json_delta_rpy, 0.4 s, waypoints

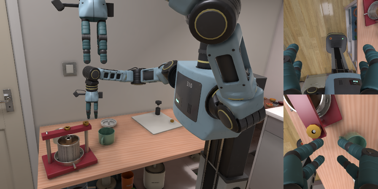R 463 -340 1036, 1 0 -100, -7 -100 0, 24, tips 19 -20 131, 19 20 131, -19 20 131, -19 -20 131. L 457 124 1414, 0 0 -100, 0 -100 0, 112, tips 19 66 131, 19 -66 131, -19 -66 131, -19 66 131. Base. Camera 472 667 1490, -25 -91 -32, -97 24 5

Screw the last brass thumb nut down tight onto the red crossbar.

{"right": {"position": {"x": -120.6, "y": -107.7, "z": -39.6}, "rotation": {"roll": 0.1, "pitch": 0.5, "yaw": 12.5}, "thumb": {"thumb_x": 0.0, "thumb_y": 0.1, "thumb_z": 0.0}, "index": {"index_x": 0.0, "index_y": 0.3, "index_z": -0.1}, "middle": {"middle_x": 0.0, "middle_y": 0.1, "middle_z": -0.3}, "ring": {"ring_x": 0.0, "ring_y": 0.1, "ring_z": 0.1}}, "left": {"position": {"x": -1.5, "y": -1.5, "z": 0.7}, "rotation": {"roll": 0.0, "pitch": -0.2, "yaw": 0.0}}}
